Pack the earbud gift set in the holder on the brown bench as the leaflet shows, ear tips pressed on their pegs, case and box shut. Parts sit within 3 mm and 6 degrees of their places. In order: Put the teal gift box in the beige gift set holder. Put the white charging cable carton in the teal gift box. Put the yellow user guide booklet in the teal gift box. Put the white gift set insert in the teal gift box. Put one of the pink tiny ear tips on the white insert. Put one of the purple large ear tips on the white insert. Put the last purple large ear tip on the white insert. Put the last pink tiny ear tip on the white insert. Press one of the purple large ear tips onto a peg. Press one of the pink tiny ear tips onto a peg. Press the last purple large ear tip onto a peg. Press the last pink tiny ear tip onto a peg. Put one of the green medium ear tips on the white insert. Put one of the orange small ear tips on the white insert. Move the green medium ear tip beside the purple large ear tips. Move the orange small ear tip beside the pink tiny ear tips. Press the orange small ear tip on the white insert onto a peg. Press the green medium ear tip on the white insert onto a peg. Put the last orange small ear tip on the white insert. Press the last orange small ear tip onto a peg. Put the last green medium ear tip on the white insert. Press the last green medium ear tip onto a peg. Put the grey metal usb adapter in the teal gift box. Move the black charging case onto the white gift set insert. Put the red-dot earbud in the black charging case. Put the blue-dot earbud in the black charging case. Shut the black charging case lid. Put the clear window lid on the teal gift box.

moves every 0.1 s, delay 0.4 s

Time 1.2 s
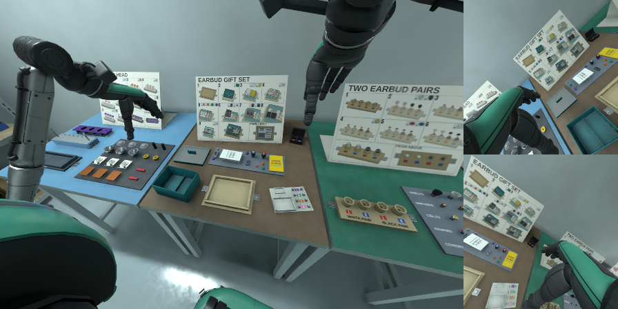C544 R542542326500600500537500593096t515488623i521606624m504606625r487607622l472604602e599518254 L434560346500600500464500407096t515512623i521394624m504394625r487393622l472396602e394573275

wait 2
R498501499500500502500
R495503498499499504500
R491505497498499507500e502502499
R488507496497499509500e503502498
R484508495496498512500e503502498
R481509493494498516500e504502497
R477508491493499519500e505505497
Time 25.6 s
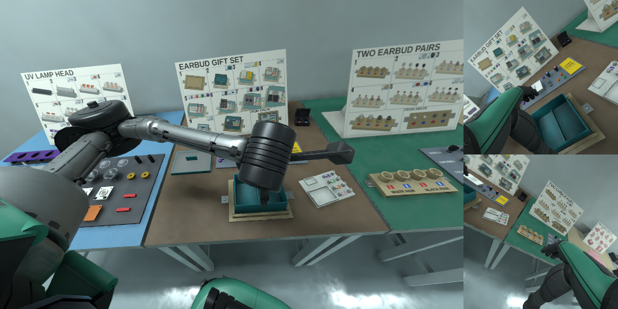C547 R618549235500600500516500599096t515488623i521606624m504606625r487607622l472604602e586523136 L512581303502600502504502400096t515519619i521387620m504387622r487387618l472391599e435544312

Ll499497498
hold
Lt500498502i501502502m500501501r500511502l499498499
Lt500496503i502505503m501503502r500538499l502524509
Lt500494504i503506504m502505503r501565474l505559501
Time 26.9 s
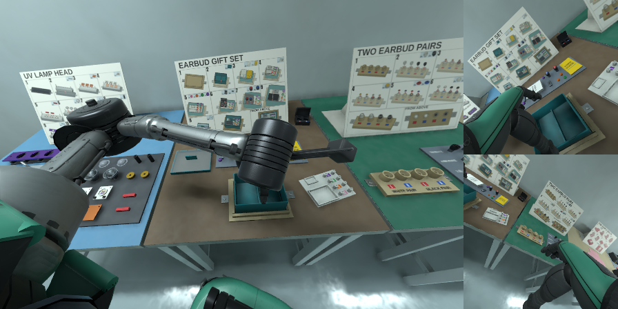C547 R618549235500600500517500599096t515488623i521606624m504606625r487607622l472604602e586523136 L512581303502600502504502400096t515512623i523398626m506393625r490460571l479462564e435544312

L498500506500512500500t500490500i500510500m500511500e480486497
L498500508500516500500t500498500i500501500m500502500r500500499e475491494
L498500509500518499500t500491500i500504500m500507499r500500498l501499498
L498499509500519499500t500498500i500502500m500503500r499500500l501500500
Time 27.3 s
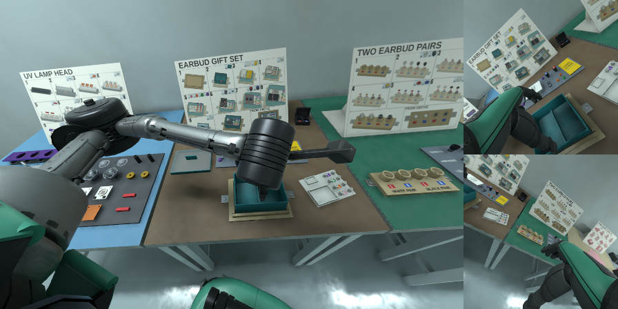C547 R618549235500600500517500599096t515488623i521606624m504606625r487607622l472604602e586523136 L512581304502600502499502400082t515501625i523406626m506404625r490460567l478461560e432541311

L497499509500520500500t500495500r499500500l501500500
L497499509500520500500t500502500i500499500r500500501l500500501
L498500510500520499500i501500500
L498500510500519499500
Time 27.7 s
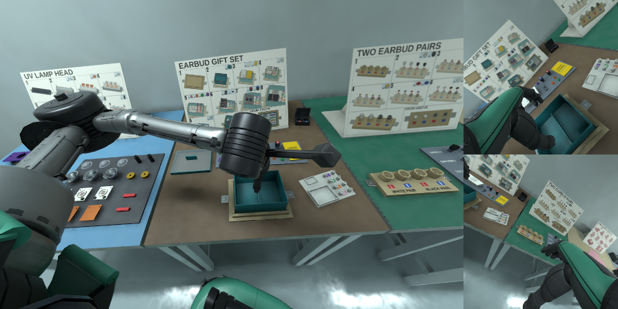C547 R618549235500600500517500599096t515488623i521606624m504606625r487607622l472604602e586523136 L511581307502600502480502402069t515494625i523411626m506410625r490460566l479461559e424539309

L498500510500519499500
L498499509500520499500
L498499509500520500500
L497500510500519500500
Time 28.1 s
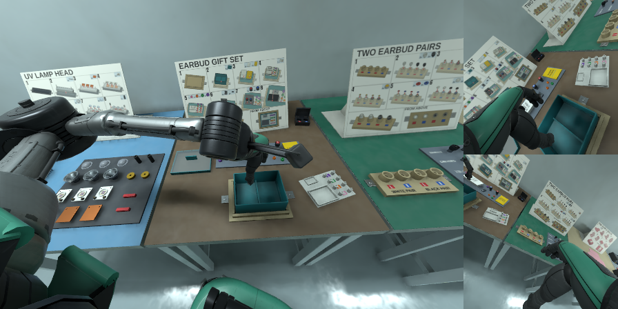C547 R618549235500600500517500599096t515488623i521606624m504606625r487607622l472604602e586523136 L510581311502600501453502412065t515492625i524413626m506413625r490460566l479461560e413539305

L497500510500519500500
L498500510500520499500
L498500509500520499500
L498500509500520500500
